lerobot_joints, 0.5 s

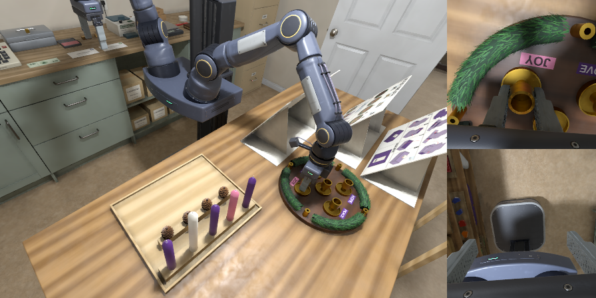R joints -39 16 -3 94 -15 83 40, 373 -57 336, 0 0 -100, 0 -100 0, 110. L joints 106 39 37 73 -31 56 -150, 107 724 55, 0 0 -100, -99 -12 0, 28. Torso joints 584. Base. Camera 667 812 643, -55 -46 -69, -70 71 9
{"right_j1.pos": -38.9, "right_j2.pos": 16.2, "right_j3.pos": -3.0, "right_j4.pos": 93.6, "right_j5.pos": -15.4, "right_j6.pos": 82.6, "right_j7.pos": 39.6, "right_grip.pos": 100, "left_j1.pos": 106.0, "left_j2.pos": 38.9, "left_j3.pos": 36.6, "left_j4.pos": 73.3, "left_j5.pos": -30.7, "left_j6.pos": 56.2, "left_j7.pos": -149.6, "left_grip.pos": 26, "t1.pos": 584.0, "forward.pos": 0.0, "left.pos": 0.0, "turn_left.pos": 0.0}

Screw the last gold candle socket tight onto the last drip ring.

{"right_j1.pos": -39.0, "right_j2.pos": 16.2, "right_j3.pos": -3.0, "right_j4.pos": 93.6, "right_j5.pos": -15.4, "right_j6.pos": 82.6, "right_j7.pos": 39.7, "right_grip.pos": 100, "left_j1.pos": 106.1, "left_j2.pos": 38.8, "left_j3.pos": 36.7, "left_j4.pos": 73.3, "left_j5.pos": -30.8, "left_j6.pos": 56.3, "left_j7.pos": -150.0, "left_grip.pos": 36, "t1.pos": 584.1, "forward.pos": -0.1, "left.pos": 0.0, "turn_left.pos": 0.0}
